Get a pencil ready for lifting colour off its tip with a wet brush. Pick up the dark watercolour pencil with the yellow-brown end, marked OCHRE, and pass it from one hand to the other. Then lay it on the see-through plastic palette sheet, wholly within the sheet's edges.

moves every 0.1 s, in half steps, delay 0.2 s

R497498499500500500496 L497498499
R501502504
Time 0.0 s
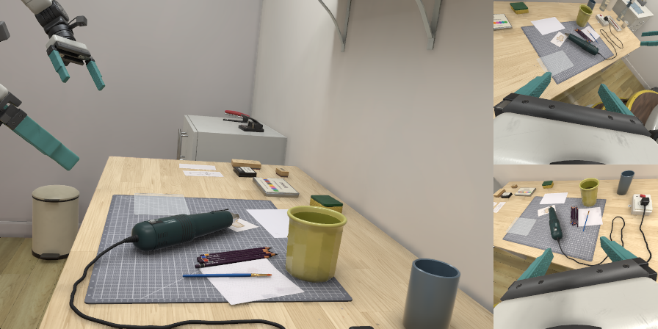C512 R431538429561565546562498421110e340423410 L386520583556567451446483417110e308426555

R508504510499500503484
R521510524498502505500
R535518539496504506484
R545524550494504508500
R552528558493504511484
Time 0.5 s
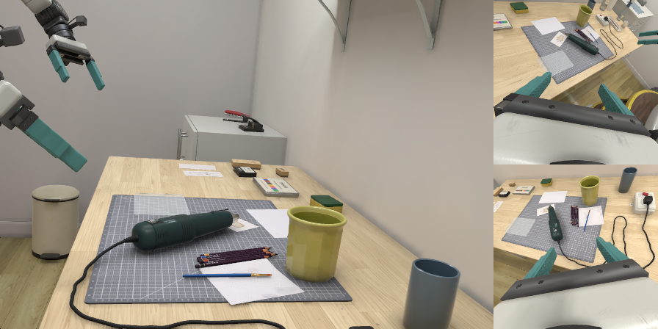C512 R436541434559568544561499420078e344424412 L386520583556567451446483417110e308426555

R555532561493504511500
R556534563493506511483
R555536561493506509500
R555538559493504509484
R555540559493504511500
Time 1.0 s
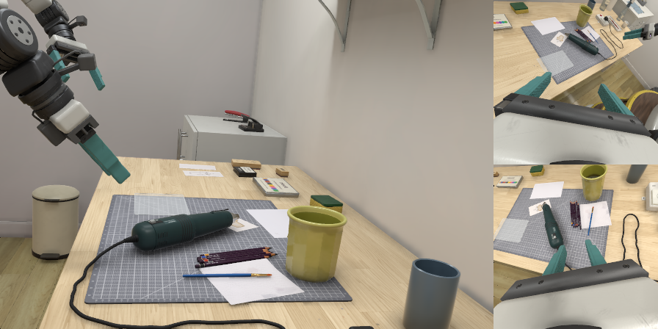C512 R452550451553576537557500418045e360430418 L386520583556567451446483417110e308426555

R555542559493506511485
R553544555493506511500
R551548554493506511500
R548554551493506509500
R547560549493506509500
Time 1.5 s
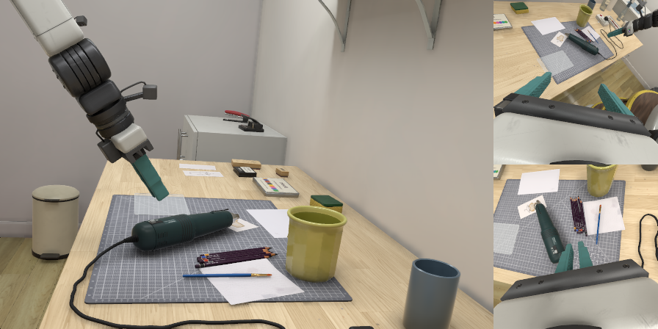C512 R469565469545585529553501415014e377441440 L386520583556567451446483417110e308426555

R542562540493504511500
R535562534493504511500
R527556522496504506500
R518548515497504503500
R510536505499502503500
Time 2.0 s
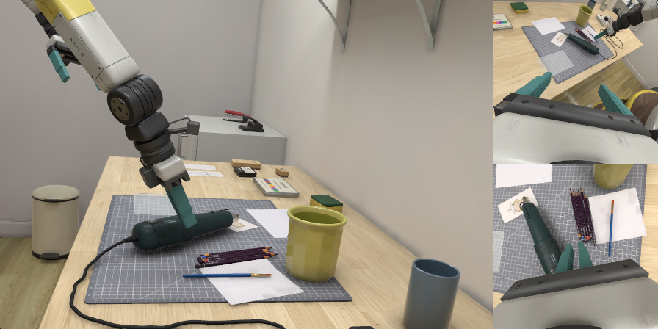C512 R479580479538590522551500414014e387460463 L386520583556567451446483417110e308426555

R503522503
R502510499
hold
hold
hold
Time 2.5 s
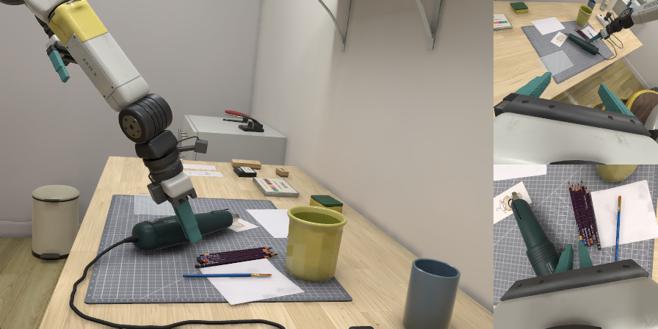C512 R481586480537590522550500413014e390465465 L386520583555567450446483417110e308426555

hold
hold
R496498495
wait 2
R499498498
R507500502
R515504507
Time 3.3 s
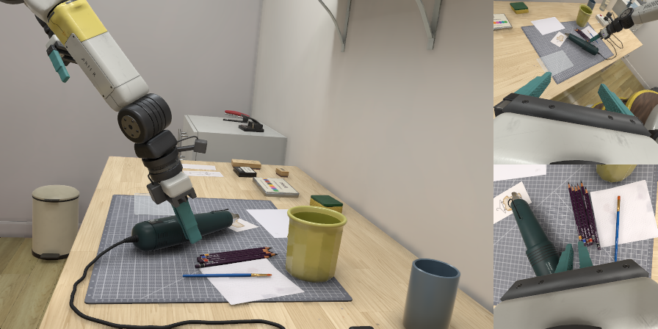C512 R480586480537590522550500413014e390465465 L386520583555567450446483417110e308426555

R526508514
R531512517
R529516517
R523516511498502501500
R515514505
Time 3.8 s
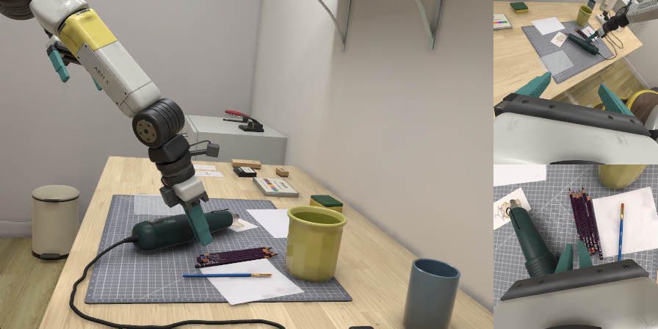C512 R488589484537591521550500413014e393473469 L386520583555567450446483417110e308426555

R505512502
R501510497501500497500
R497510497
R494506496
R490502495
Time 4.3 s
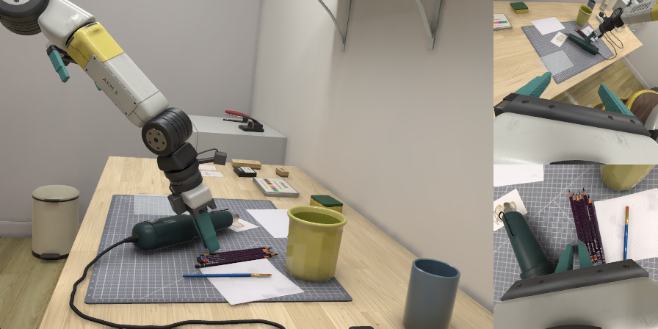C512 R490593484537590521549500413014e394477470 L386520583555567450446483417110e308426555

R484502491
R479502488
R476502485
R476502485
R476502485
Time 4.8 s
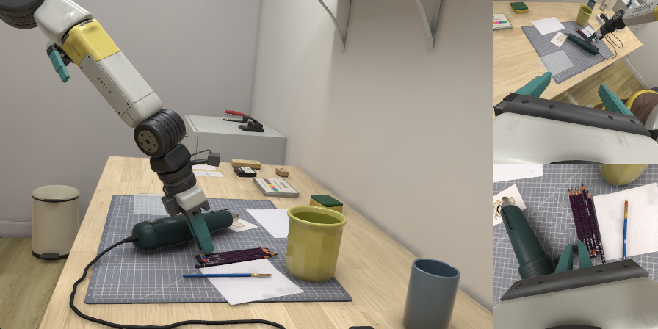C512 R486593482538590521549499413014e394473468 L386520583555567450446483417110e308426555

R476502485
R476502487
R478502486
R481502488
R483502489
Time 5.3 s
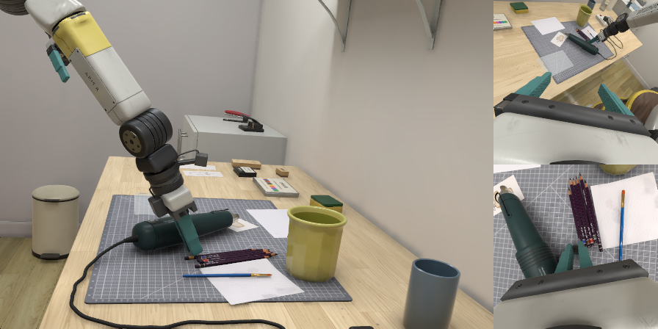C512 R480593479538590521549499413014e393469464 L386520583555567450446483417110e308426555

R489494493
R494486496501500502507
R500484494
R502488487498500501510
R502494482499500503500
